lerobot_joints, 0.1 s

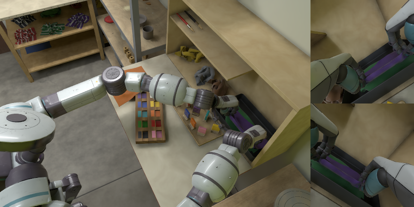R joints 133 39 -91 67 -115 47 -144, 1075 -292 57, 28 0 -96, 96 3 28, 0, tips 24 52 151, 31 71 154, 7 68 153. L joints 132 6 -90 54 51 -59 57, 1074 -105 54, 28 -1 -96, -96 3 -28, 0, tips 22 -52 151, 30 -71 155, 6 -66 152. Torso joints 256. Base. Camera 418 -595 1088, 26 55 -80, 90 -43 0
{"right_j1.pos": 133.2, "right_j2.pos": 39.5, "right_j3.pos": -91.2, "right_j4.pos": 66.8, "right_j5.pos": -115.3, "right_j6.pos": 47.3, "right_j7.pos": -144.3, "right_grip.pos": 0, "right_thumb_x.pos": 23.8, "right_thumb_y.pos": 52.5, "right_thumb_z.pos": 151.0, "right_index_x.pos": 31.1, "right_index_y.pos": 70.6, "right_index_z.pos": 154.5, "right_middle_x.pos": 6.6, "right_middle_y.pos": 68.2, "right_middle_z.pos": 152.7, "left_j1.pos": 132.4, "left_j2.pos": 6.1, "left_j3.pos": -90.0, "left_j4.pos": 54.3, "left_j5.pos": 51.1, "left_j6.pos": -58.9, "left_j7.pos": 57.5, "left_grip.pos": 0, "left_thumb_x.pos": 21.6, "left_thumb_y.pos": -52.4, "left_thumb_z.pos": 151.0, "left_index_x.pos": 29.7, "left_index_y.pos": -71.0, "left_index_z.pos": 154.5, "left_middle_x.pos": 5.9, "left_middle_y.pos": -65.7, "left_middle_z.pos": 152.1, "t1.pos": 255.8, "forward.pos": 0.0, "left.pos": 0.0, "turn_left.pos": 0.0}

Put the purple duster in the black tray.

{"right_j1.pos": 133.2, "right_j2.pos": 38.8, "right_j3.pos": -91.2, "right_j4.pos": 65.5, "right_j5.pos": -113.9, "right_j6.pos": 48.0, "right_j7.pos": -145.6, "right_grip.pos": 0, "right_thumb_x.pos": 23.8, "right_thumb_y.pos": 70.5, "right_thumb_z.pos": 144.0, "right_index_x.pos": 29.3, "right_index_y.pos": 53.8, "right_index_z.pos": 147.9, "right_middle_x.pos": 6.8, "right_middle_y.pos": 62.8, "right_middle_z.pos": 150.0, "left_j1.pos": 132.3, "left_j2.pos": 5.7, "left_j3.pos": -89.6, "left_j4.pos": 52.8, "left_j5.pos": 52.5, "left_j6.pos": -59.0, "left_j7.pos": 55.8, "left_grip.pos": 0, "left_thumb_x.pos": 24.6, "left_thumb_y.pos": -72.8, "left_thumb_z.pos": 142.3, "left_index_x.pos": 29.0, "left_index_y.pos": -51.9, "left_index_z.pos": 146.6, "left_middle_x.pos": 6.3, "left_middle_y.pos": -62.4, "left_middle_z.pos": 150.5, "t1.pos": 255.8, "forward.pos": 0.0, "left.pos": 0.0, "turn_left.pos": 0.0}
